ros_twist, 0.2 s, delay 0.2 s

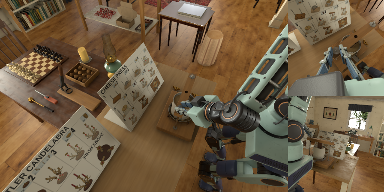R 405 114 258, 51 -41 -75, -45 -88 17, 25. Base. Camera 392 502 833, 26 -53 -80, -92 -39 -3

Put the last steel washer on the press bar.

twist: {linear: {x: 0.000, y: 0.000, z: 0.000}, angular: {x: 0.00, y: 0.00, z: 0.00}}
gripper: {position: 0.019}
cmd_vel: {linear: {x: 0.000, y: 0.000}, angular: {z: 0.00}}
